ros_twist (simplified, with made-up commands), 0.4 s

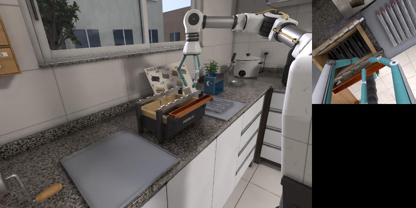R 524 -152 213, 1 1 -100, -82 -57 -1, 36, tips 0 -24 200, 21 12 199, -21 12 200. Base. Camera -21 456 421, 77 -54 -35, -59 -80 -7

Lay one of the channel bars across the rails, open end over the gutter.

twist: {linear: {x: 0.043, y: -0.119, z: -0.025}, angular: {x: 0.00, y: 0.01, z: 0.69}}
gripper: {position: 0.036}
thumb: {thumb_x: 0.000, thumb_y: 0.000, thumb_z: 0.000}
index: {index_x: 0.000, index_y: 0.000, index_z: 0.000}
middle: {middle_x: 0.000, middle_y: 0.000, middle_z: 0.000}
cmd_vel: {linear: {x: 0.000, y: 0.000}, angular: {z: 0.000}}
